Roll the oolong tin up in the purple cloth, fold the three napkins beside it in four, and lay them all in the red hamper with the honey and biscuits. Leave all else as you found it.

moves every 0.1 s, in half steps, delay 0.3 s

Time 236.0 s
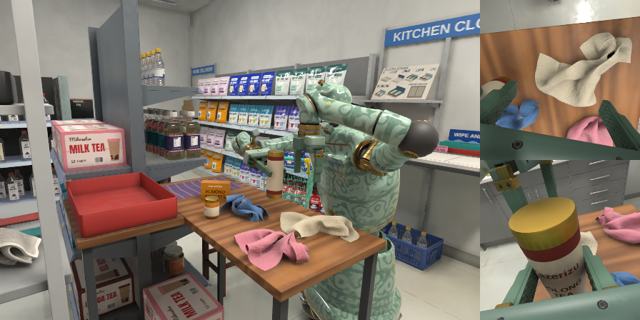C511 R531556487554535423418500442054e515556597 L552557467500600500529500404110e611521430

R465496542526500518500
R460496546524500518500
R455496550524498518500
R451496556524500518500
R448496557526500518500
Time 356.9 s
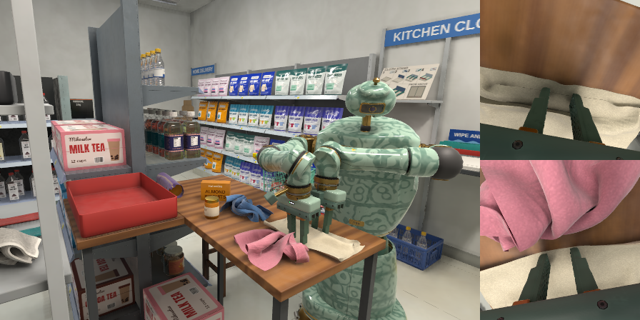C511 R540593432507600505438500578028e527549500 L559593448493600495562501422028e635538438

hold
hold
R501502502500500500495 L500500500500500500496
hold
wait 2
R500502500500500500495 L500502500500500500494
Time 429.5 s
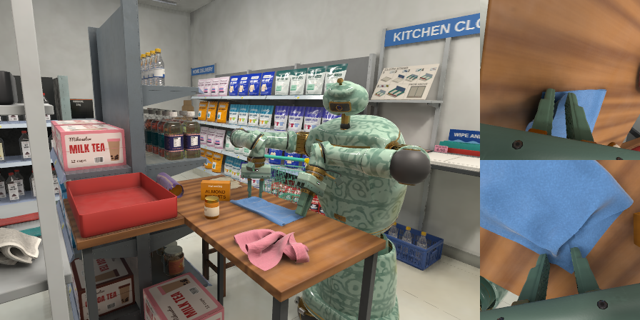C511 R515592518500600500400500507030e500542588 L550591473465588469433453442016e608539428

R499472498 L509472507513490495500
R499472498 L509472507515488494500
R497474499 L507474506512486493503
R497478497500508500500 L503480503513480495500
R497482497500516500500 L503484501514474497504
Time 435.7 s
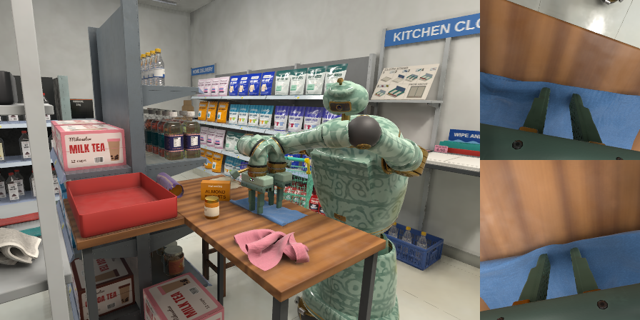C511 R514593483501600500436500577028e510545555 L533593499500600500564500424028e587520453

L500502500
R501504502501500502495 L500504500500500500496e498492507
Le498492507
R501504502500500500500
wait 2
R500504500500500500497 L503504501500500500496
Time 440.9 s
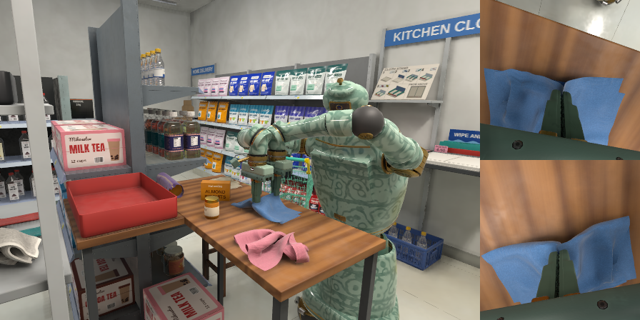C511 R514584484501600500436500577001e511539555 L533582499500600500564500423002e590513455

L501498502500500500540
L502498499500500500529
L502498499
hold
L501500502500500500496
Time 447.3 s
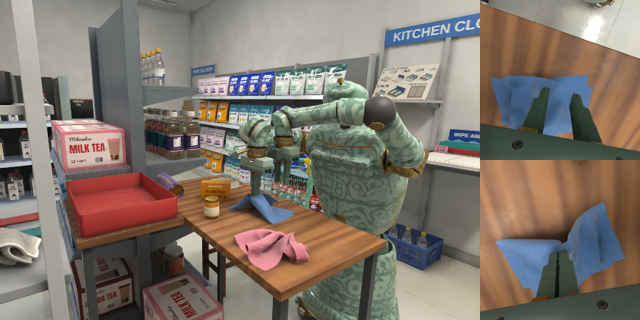C511 R513577482500600500436500577001e512534554 L538570495500600500564500423028e597506452

R499526496 L528506463499524498500
R499524498498496501500 L525506466499522498505
R498522501 L523506471500526500500
R498518501500498500500 L518506476500530500505
R500518500 L515504477499532498500
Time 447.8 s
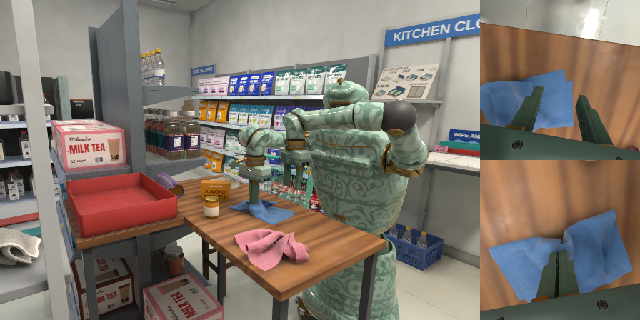C511 R512584481500600501433500574001e512538553 L546571485500600500548500412045e605509442

R500518500 L513504478499532498506
R500516500 L509504479500532500500
R500512500 L505504481500532500505
R500510500 L504506483500532500500
R500508500500500500510 L502506488500532500500
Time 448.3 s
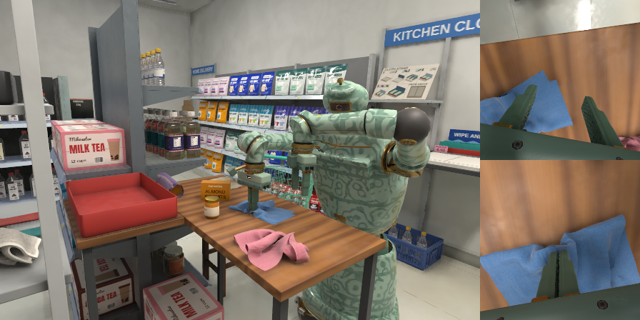C511 R512590481500600500432500573001e512542553 L550573478500600500523500403061e610514436

R503504501500500500507 L501504491500534500500
R503500501500500500503 L499504492500534500500
L496504491498534501500
R500500500500500500511 L494506491498534501500
L495504493500534500500
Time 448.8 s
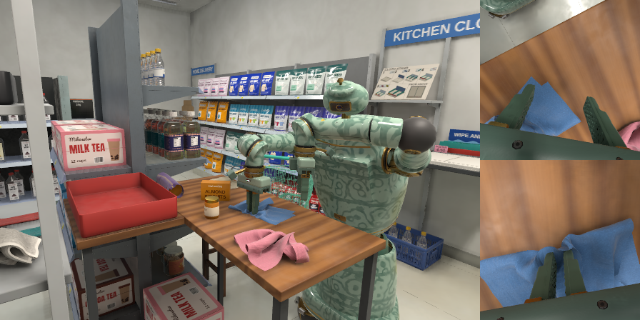C511 R511592481500600500432500573011e512543553 L551575473500600501492501400066e611520432

R501500502500500500508 L495506493500534500500
L496504495500534500500
R501500502500500500506 L494504496500534500500
R500490500e500504500 L492504497500530500500
R500476500500500500505 L491506499500526500500
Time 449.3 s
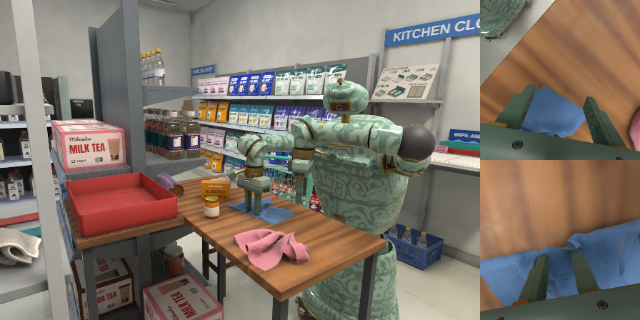C511 R511592481500600500432500573029e512543553 L549576471500600500460500408066e610525431

R501460502 L489504504498524501500
R501446502 L487504510498522501500
R501458502 L490502508500514500500
hold
hold
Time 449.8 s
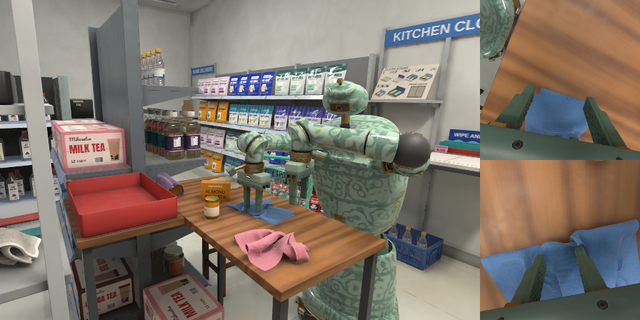C511 R511587481500600500432500573040e512540552 L546578471500600500435500424066e607530431

hold
R501498502
hold
hold
R501498502
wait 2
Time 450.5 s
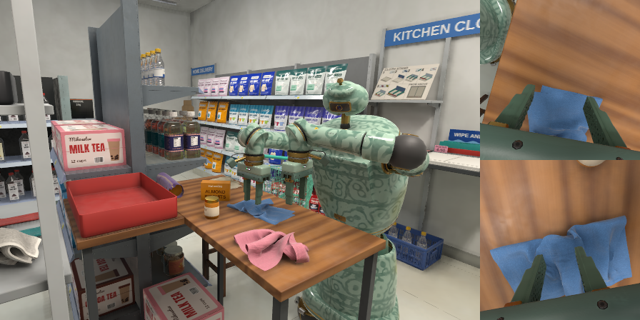C511 R511583481500600500432500573040e512538552 L545578471500600500432500427066e606530431

R497490510500514500505
R494482517500528500511 L500498500500500500503
R492480523500534500500 L498498501
R494482522500534500506
R493484520500534500500 L497500499
R493486520500534500506 L497500499500500500504
R492488518500532500500
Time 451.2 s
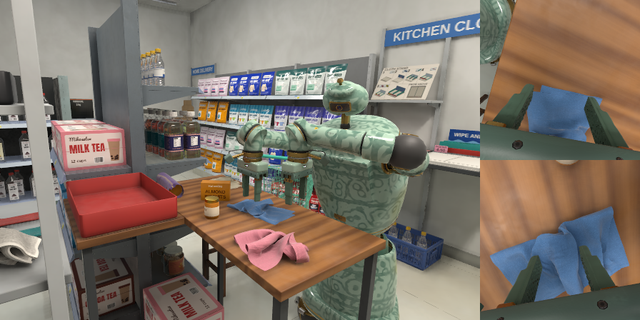C511 R510580485500600500447500585057e510537556 L545578471500600501432500427069e606530431

R494488517500532500505 L500498500
R497490519500532500500 L497498499
R495492519500534500506 L497498499498500501503
R494496517500534500500 L498498501
R494496517500534500500 L498498501
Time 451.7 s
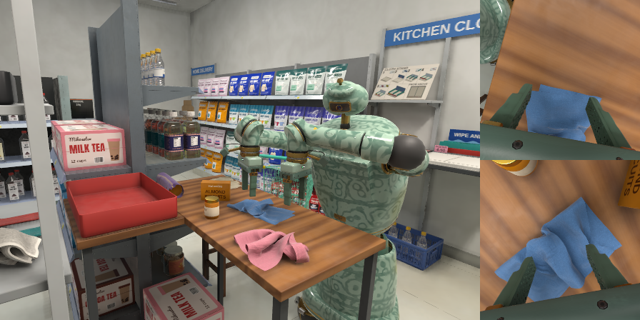C511 R508576489500600500476500597068e508537561 L544578471500600501432500427073e606530432

R494498517500532500500 L496500500
R494500517500534500500 L496500500
R496502517500534500500 L496500500
R496504517500534500500 L496500500
R496504517500534500500 L494500502
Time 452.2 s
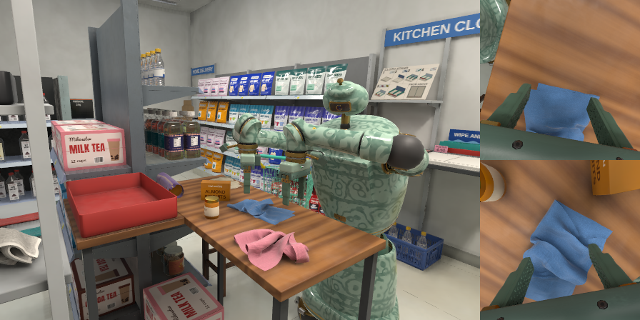C511 R506576494500600500504500600074e506538564 L543578471500600500432500427076e605530432

R494506517500534500500 L494502502
R496506517502534499500 L494502502
R496508517502534499500 L493504503
R497508514500534500500 L493504503
R496510512500534500500 L493504503
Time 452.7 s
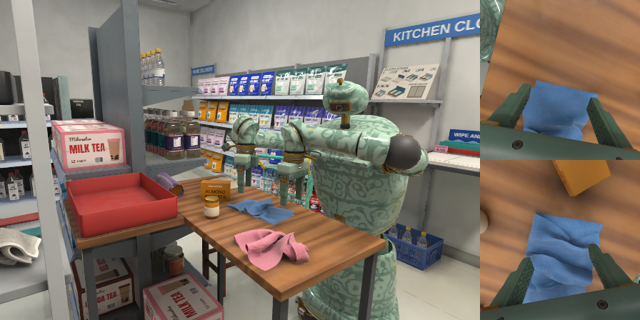C511 R504577498500600500539500592074e504541569 L542579471500600500432500427076e604531433

R497510510500534500500 L493504503
R499510509500534500500 L491506504
R501514508500522500500 L488510507500502500500
R500516506500510500500 L486514508
R500520504500504500500 L485520510
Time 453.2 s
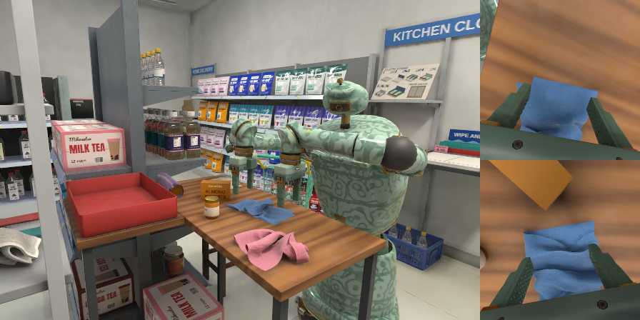C511 R503580502501600500567500575074e503545571 L539581471500600500432500427076e601532434

R501522504500504500500 L485524510
R501524504500504500500 L487524510500502500500
R501522504500504500500 L490522508
R501518502 L495520504
R501514502 L499518503
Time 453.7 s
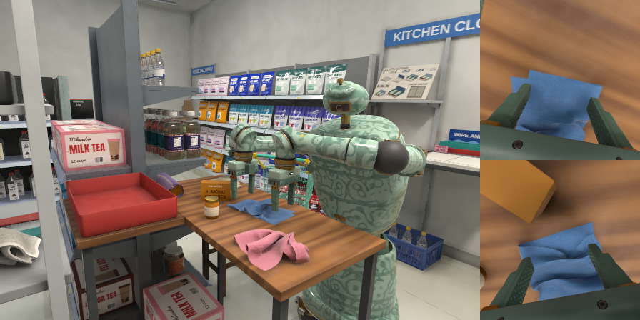C511 R503585503501600500573499568074e502548573 L535585473500600500431500427076e598535436

R503514501 L501516502
R503514501 L503514501
R500514500 L502514499
R500512500 L502512499
L500506500
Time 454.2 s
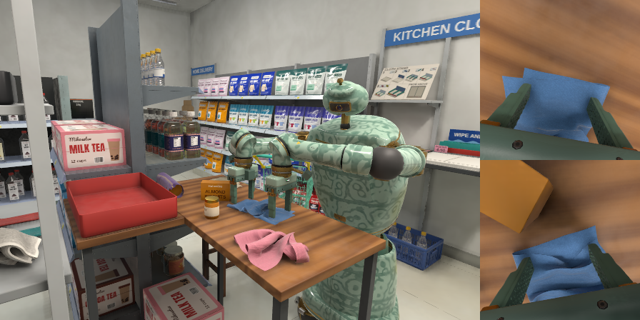C511 R503591503501600500574499567074e502553574 L534591474500600500431500428076e596539437

hold
hold
hold
L505502496
R499502503 L512502491
R497502503 L515502488
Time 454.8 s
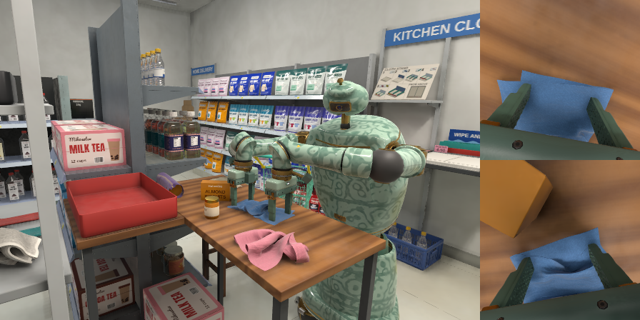C511 R503593503501600500574499567074e502554574 L534593474500600500431500428076e596540436

R498500505 L513502489
R498500505 L513502489
R497502503 L513502489
R497502503 L515502488
L515502488
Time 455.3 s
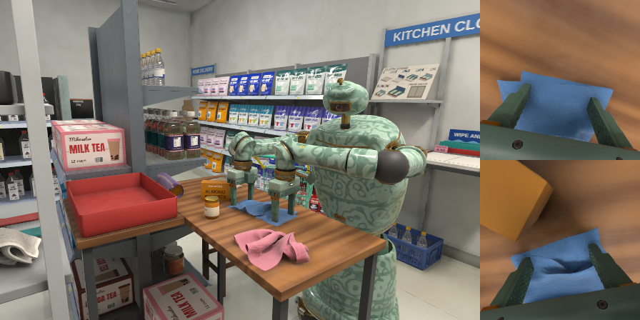C511 R503593504501600500574499567074e502554574 L536593472500600500431500428076e599540435

R497500503 L513502489
R497500503 L513502489
R497502503 L513502489
R499502503 L513502489
L510502492
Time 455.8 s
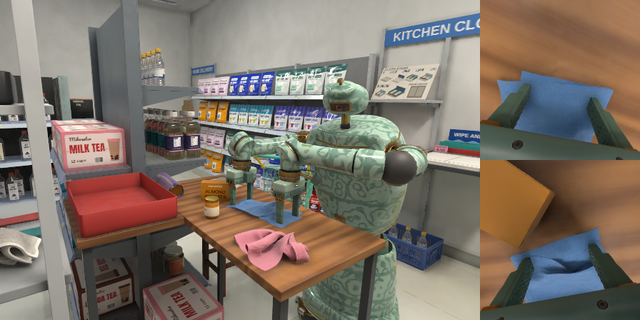C511 R502593505501600500574499567074e502554575 L540593469500600500431500428076e602540432

hold
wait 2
R499490503 L502492499
R499478503 L502480499e502496499
R501472502 L500472500e501490502
R502474499501498502497 L501474502500498500496
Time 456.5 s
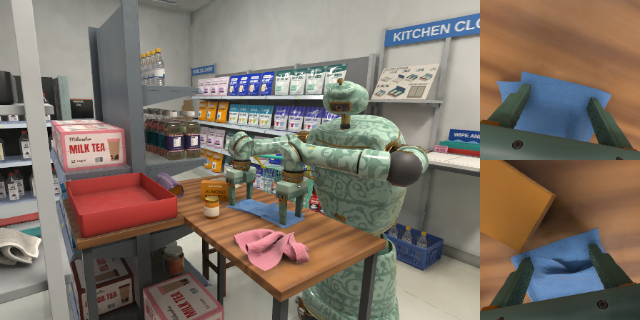C511 R501593505501600500574500567074e502554575 L542593467500600500431500428076e605541430

R502478499500486500500 L503476501500488500500
R502480499500474500496 L503482501500476500497
R501480497500468500500 L504480500500472500500
R502480495500466500497 L507480502500470500496
R502480495500466500500 L507482502500470500500
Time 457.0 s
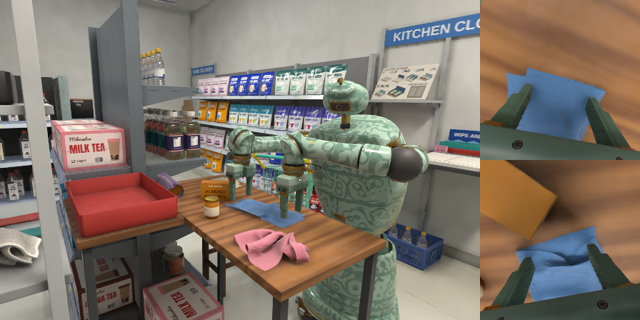C511 R501587505501600500571499570071e502549575 L542587467500600500434500425072e605537431

R502482493500468500497 L507484502500470500497
R502484493500468500500 L508484503500470500500
R502486493500466500497 L508484503500470500496
R501486491500466500500 L510488503500470500500
R501488491500468500497 L508488503500470500497
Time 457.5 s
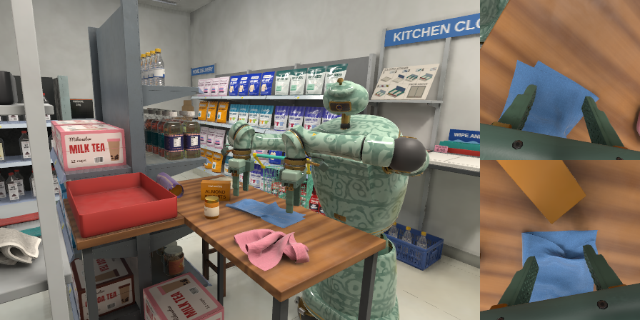C511 R501582503501600500547500588061e502544574 L543583467500600500457500410062e606531431

R501492491498468501500 L508492503500470500500
R501494491498468501500 L506494504500470500500
R501496491500466500500 L506498504500468500500
R501498491500466500497 L506498504500468500497
R501500491500466500500 L504498505500466500500
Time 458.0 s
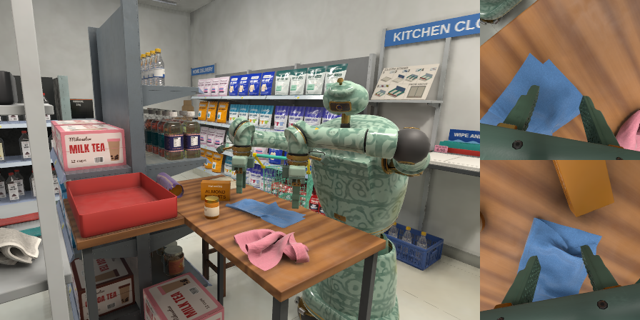C511 R501579501500600500514500599055e503539571 L545580468500600500487500401055e608525432

R501500491500468500500 L504498505501466502500
R502500488500466500500 L505498507501466502500
R499498487500466500497 L503500507500466500497
R500498489500466500500 L501500508500468500500
R500500489498466501500 L501500508500468500500
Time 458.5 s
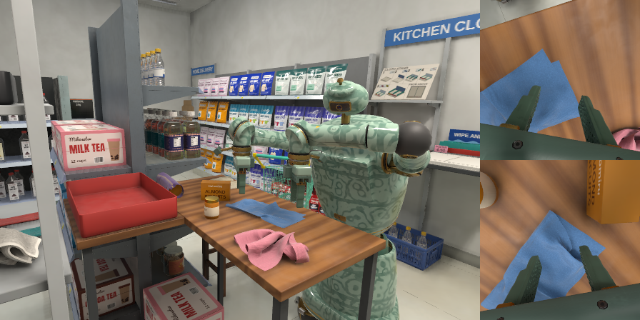C511 R501579498501600500486500599052e504537569 L546580469500600500515500401052e609522432

R499500487498468501500 L503498507500466500500
R501500487500468500496 L502498510500466500496
R501502487500466500500 L502500510500468500500
R499504486500466500500 L501500508500466500500
R499502486500466500500 L501502508500466500500
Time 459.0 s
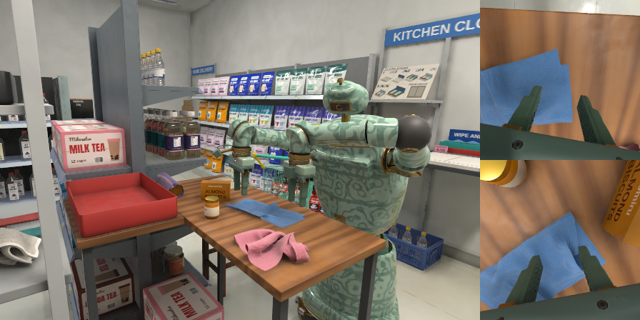C511 R501579494501600500453500588045e506535565 L546580471500600500548500412045e609517434

R501502487498470501500 L499500509500470500500
R501502491498482501500 L500500506500482500500
R499500498
hold
R501498502500500500500 L501498502500500500500
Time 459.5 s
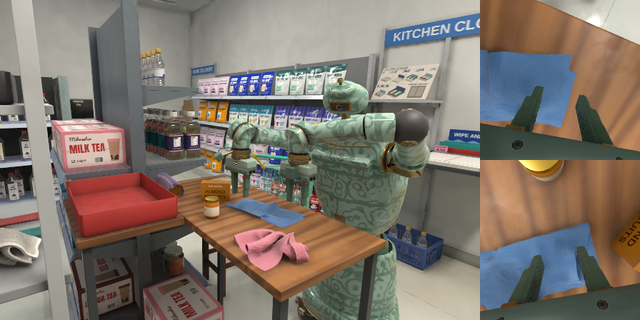C511 R501580491501600500429500570045e508534562 L546580473500600500571500430045e608514437

L501498502
hold
R500498504 L499498503 B500500501
R497498510500502500500 L496498506 B500500504
R494498513 L493498509500502500500 B500500507
R492498518500504500500 L490500513501504502500 B500500509
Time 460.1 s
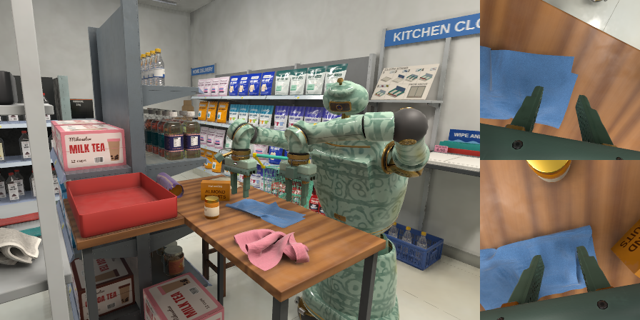C511 R501580491501600500428501570045e508534562 L546580473500600500572500431045e608514437

R490498523500506500500 L485500517501506502500 B500500511
R486498529500506500500 L482498520500506500500 B500500513
R485498532500506500500 L481498523498506501500 B500500516
R482498537500506500500 L480498525498508501500 B500500518
R481498540501508502500 L476498527500508500500 B500500519
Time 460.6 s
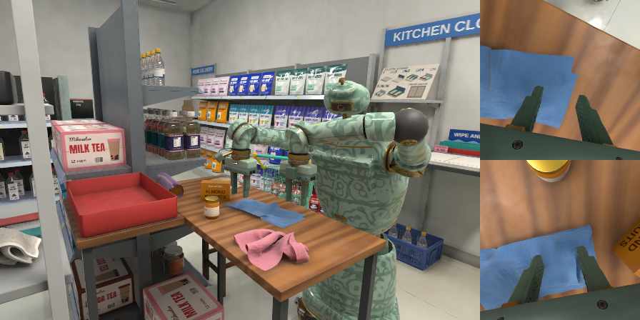C511 R501580491501600500428501570045e505535562 L546580473500600501572500431045e609514438

R480500542500508500500 L472498528500508500500 B500500520
R479500545500508500500 L471500531500508500500 B500500522
R477498546502510499500 L472500533501510502500 B500500523
R476498548502510499500e485508545 L472498533501510502500 B500500523
R476498548500508500500 L470498533500508500500 B500500523
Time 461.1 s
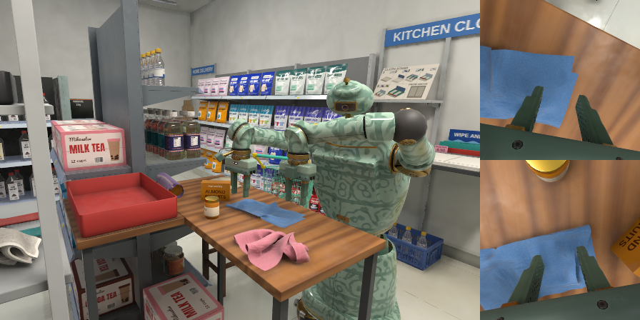C511 R500580491500600500428500570045e502535563 L546580473500600500572500430045e610515440

R476500548500508500500 L470498533500508500500 B500500524
R478498547500510500500 L472498533500510500500 B500500524
R480498547500510500500 L471498531501510502500 B500500523
R478498543500508500500 L471500531501508502500 B500500521
R478498541502508499500 L475500529498508501500 B500500520
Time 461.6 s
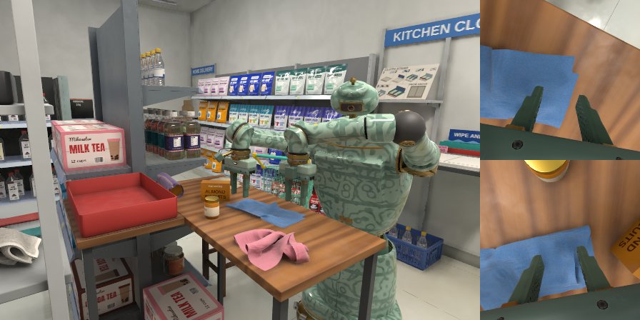C511 R500580491500600500428501569045e498537562 L546580473500600500572500431045e613516445

R481498540502508499500 L478498526498508501500 B500500519
R484498536500508500500 L479498523500508500500 B500500518
R487500531500506500500 L481498523500506500500 B500500516
R487500527500504500500 L482498520500504500500 B500500513
R489498522500504500500 L487498516501504502500 B500500510
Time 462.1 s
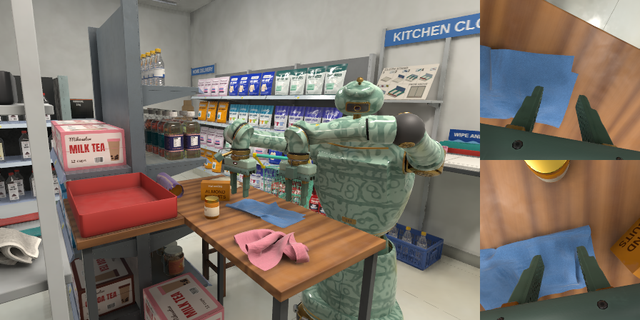C511 R500580491501600500428501570045e496537562 L546580473500600500572500431045e614518449

R492498518 L490500513 B500500508
R496500512503502501500 L494500507500502500500 B500500506
R498500507 L498500505 B500500504
R499498503500502500500
hold
